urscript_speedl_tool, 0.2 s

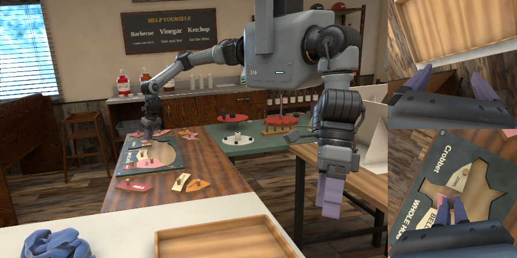R -283 406 1416, -27 93 25, 69 0 73, 14. L 250 314 489, -22 93 -30, 29 35 89, 94. Base. Camera 487, -2 26 97, 100 7 0

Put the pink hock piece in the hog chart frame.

speedl(in_tool([0.060, -0.103, 0.025, -0.28, 0.02, 0.65]), a=5) # right
rq_move(255) # right
speedl(in_tool([0.000, 0.000, 0.000, 0.00, 0.00, 0.00]), a=5) # left
rq_move(0) # left
set_base([0.000, 0.000, 0.00])
